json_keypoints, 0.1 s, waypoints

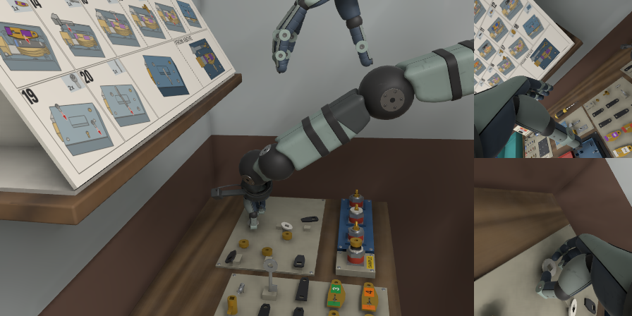R 613 -353 811, 0 0 -100, 9 -100 0, 13, tips 14 20 90, 15 55 91, 5 36 62, -8 34 55. L 487 21 1233, 0 0 -100, -100 0 0, 81, tips 13 10 103, 18 -89 104, 3 -89 105, -11 -90 102. Base. Camera 537 585 1320, 10 -93 -34, -99 -9 -6
{"right": {"points": [612.9, -353.0, 931.1, 611.0, -336.4, 811.1, 614.1, -369.5, 811.1], "thumb": [14.0, 19.8, 90.1], "index": [14.5, 55.0, 91.1], "middle": [5.4, 36.4, 61.7], "ring": [-8.3, 33.8, 54.8]}, "left": {"points": [487.3, 21.2, 1353.1, 436.8, 21.5, 1233.2, 537.4, 21.4, 1233.0], "thumb": [12.6, 10.3, 103.3], "index": [17.7, -89.0, 104.3], "middle": [3.3, -89.5, 105.3], "ring": [-10.6, -90.1, 102.1]}, "base": [0.0, 0.0, 0.000]}

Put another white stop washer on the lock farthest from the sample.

{"right": {"points": [613.6, -352.4, 934.2, 611.4, -338.6, 814.1, 613.9, -367.1, 814.2], "thumb": [13.9, 22.1, 89.0], "index": [14.9, 52.6, 90.2], "middle": [5.4, 36.4, 60.2], "ring": [-8.3, 33.8, 52.2]}, "left": {"points": [487.2, 21.1, 1353.1, 436.8, 21.2, 1233.2, 537.4, 21.2, 1233.1]}, "base": [0.6, -0.7, 0.000]}
